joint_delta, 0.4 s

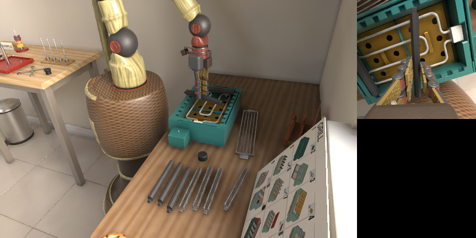R joints 47 -11 36 120 -1 35 14, 277 -268 926, -1 -1 -100, -87 -49 1, 15. Torso joints 181. Base. Camera -136 -1169 1458, 27 79 -55, 93 -36 -6

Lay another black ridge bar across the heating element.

R383526505477515491454493 B500500500
